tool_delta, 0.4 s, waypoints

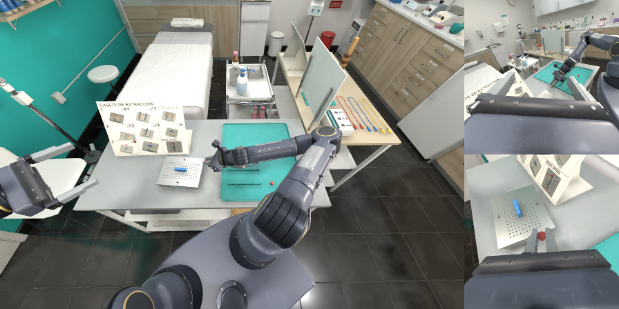R -126 688 439, -72 62 30, 39 0 92, 15. L -380 350 212, 68 16 71, 66 27 -70, 110. Base. Head -32 55. Camera 787, 0 82 57, 100 0 0

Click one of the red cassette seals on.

R558493575470501523485 L500500500500500500500 B500500500
